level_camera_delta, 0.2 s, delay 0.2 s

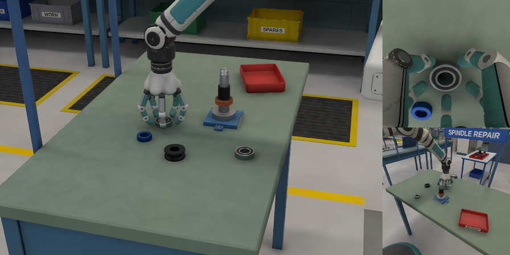R -92 702 1417, 0 100 0, 59 0 -81, 66, tips 0 -40 146, 38 -13 146, 24 33 147, -24 34 147, -38 -12 147. Base. Camera 724, -1 46 89, 100 2 0

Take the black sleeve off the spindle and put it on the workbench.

R510422501500500500491t500504500i495502500m497496500r504495500l505501500 B500500500
